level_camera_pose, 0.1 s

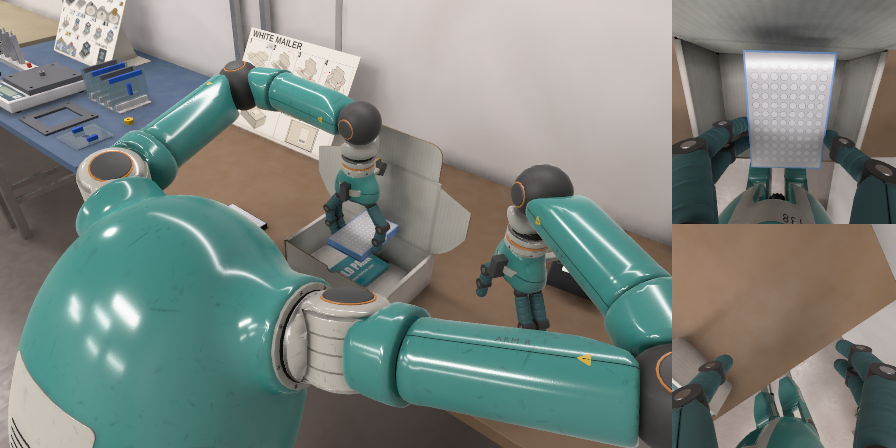R 269 589 537, 0 100 0, 28 0 -96, 113, tips 0 -66 146, 12 64 147, -12 64 147. L 46 602 758, 1 100 0, 75 -1 -66, 78, tips 0 51 145, 12 -44 147, -12 -43 146. Base. Camera 1577, 1 60 80, 100 -1 0
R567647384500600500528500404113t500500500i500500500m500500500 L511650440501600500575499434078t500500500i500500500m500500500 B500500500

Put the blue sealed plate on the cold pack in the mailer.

Rt500501500i500501500 L511661442501600500575500434063t500491500i500508500m500508499
